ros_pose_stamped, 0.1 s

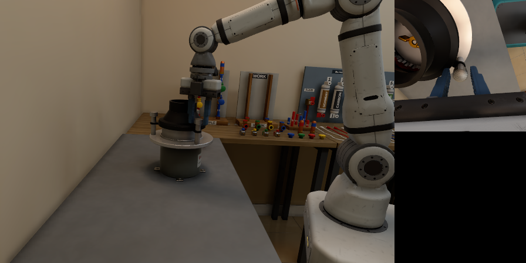R 513 42 1019, 0 0 -100, -100 -1 0, 36. Camera 268 748 1175, 32 -91 -25, -94 -34 6
pose: {position: {x: 0.5126, y: 0.0424, z: 1.0188}, orientation: {x: -0.711, y: 0.704, z: 0.000, w: 0.003}}
gripper: {position: 0.0355}

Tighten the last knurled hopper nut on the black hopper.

pose: {position: {x: 0.5127, y: 0.0425, z: 1.0286}, orientation: {x: -0.708, y: 0.706, z: 0.000, w: 0.002}}
